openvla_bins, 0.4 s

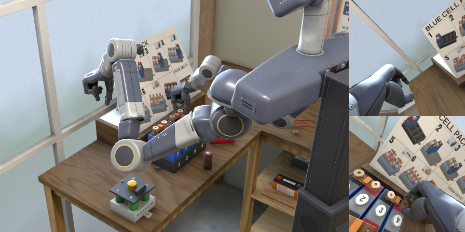R 23 -22 1837, -1 85 52, -80 -32 50, 6, tips 12 31 125, 18 60 126, 7 45 69, -10 42 61, -21 41 56. L -231 -54 1542, -1 85 52, 78 33 -52, 14, tips 15 -26 125, 15 -67 125, 6 -44 74, -10 -40 66, -22 -39 59. Base. Camera 1085, 1 -85 -52

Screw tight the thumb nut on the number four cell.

128 128 128 128 128 128 30 127 113 131 126 143 132 128 128 128 128 128 128 128 128 128 128 128 128 128 128 128 36 128 128 128 128 128 128 128 128 128 128 128 128 128 128 128 128 128 128
